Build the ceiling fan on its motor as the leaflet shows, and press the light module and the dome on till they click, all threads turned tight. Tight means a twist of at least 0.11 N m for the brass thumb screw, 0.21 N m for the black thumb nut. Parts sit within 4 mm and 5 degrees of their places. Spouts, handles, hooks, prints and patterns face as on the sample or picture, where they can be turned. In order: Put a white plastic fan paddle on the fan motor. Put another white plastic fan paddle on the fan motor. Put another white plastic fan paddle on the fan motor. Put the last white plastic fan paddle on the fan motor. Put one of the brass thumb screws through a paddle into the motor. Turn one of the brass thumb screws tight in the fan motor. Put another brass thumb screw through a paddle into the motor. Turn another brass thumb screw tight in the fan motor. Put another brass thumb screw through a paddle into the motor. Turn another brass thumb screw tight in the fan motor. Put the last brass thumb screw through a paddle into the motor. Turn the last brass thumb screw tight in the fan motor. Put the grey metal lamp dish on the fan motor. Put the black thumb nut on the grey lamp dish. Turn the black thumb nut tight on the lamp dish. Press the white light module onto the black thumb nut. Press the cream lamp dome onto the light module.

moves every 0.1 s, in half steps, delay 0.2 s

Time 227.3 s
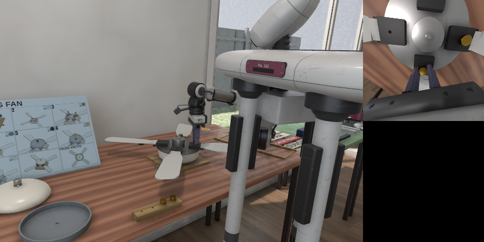C515 R520598534503600501479500598020e596561572

hold
hold
R500500500500550500500
R500500500500600500500
R500500498502620500500
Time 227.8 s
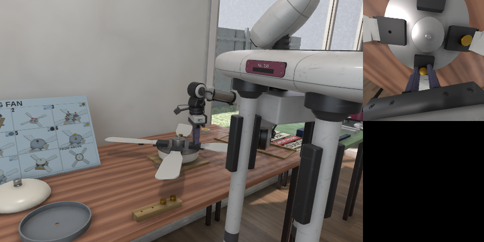C515 R520598534503600501482500598020e596560572

R500500498500622500500
R500500498500622502500e523438473
R500500498500622502500
R498500496500622500500
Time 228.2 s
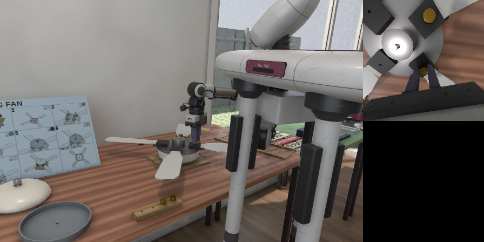C515 R520598534503600498564499576020e600551569

R498500496500622500500e511472485
R498500496500622502500e511482487
R496500496500622502500e508492494
R496500496500622502500e506504500
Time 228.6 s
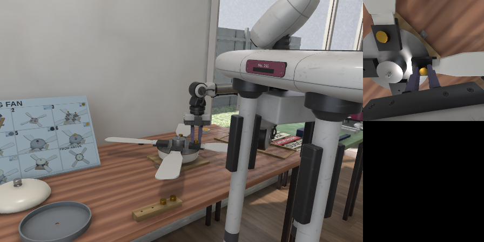C515 R520598534501600497600499497020e605540564

R496500496498622502500e510498496
R496502498498622502500e506498496
R496502498500622502500e502502500
R494502498500622502500e500500500
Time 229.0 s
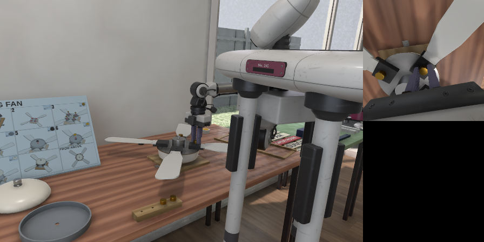C515 R520598534498600498560499420020e606538562

R494502498500622504500e500498498
R494502500502622504500e498506504
R494502500502622502500e494500504
R496502500500622502500e494502504
